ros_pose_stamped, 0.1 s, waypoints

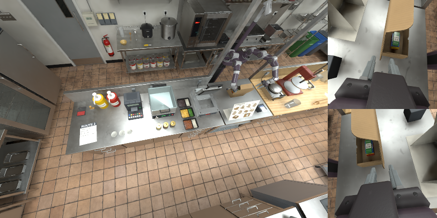R 585 -204 229, 0 64 -76, 100 1 1, 37. L 583 197 228, 1 -64 -77, -100 -1 -1, 39. Base. Camera 1306 -1551 1540, -41 14 -90, 21 98 6
right_pose: {position: {x: 0.5853, y: -0.2043, z: 0.2291}, orientation: {x: -0.662, y: -0.667, z: -0.244, w: 0.242}}
right_gripper: {position: 0.0371}
left_pose: {position: {x: 0.5828, y: 0.1970, z: 0.2277}, orientation: {x: 0.666, y: -0.663, z: 0.246, w: 0.238}}
left_gripper: {position: 0.0390}
base: {forward: 0.0000, left: 0.0000, turn_left: 0.000}

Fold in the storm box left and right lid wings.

right_pose: {position: {x: 0.5848, y: -0.1845, z: 0.2039}, orientation: {x: -0.657, y: -0.670, z: -0.251, w: 0.237}}
left_pose: {position: {x: 0.5843, y: 0.1773, z: 0.2046}, orientation: {x: 0.667, y: -0.662, z: 0.247, w: 0.237}}
left_gripper: {position: 0.0350}
base: {forward: 0.0005, left: -0.0006, turn_left: 0.000}
